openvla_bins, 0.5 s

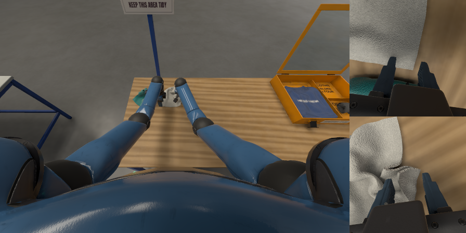R 65 -166 937, 13 16 98, 94 30 -17, 50. L -109 -109 935, 0 50 87, -11 86 -49, 40. Base. Head 0 60. Camera 788, 0 -50 -87

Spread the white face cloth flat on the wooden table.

130 130 142 128 128 128 135 129 131 138 128 128 128 109 128 128 128 128 128
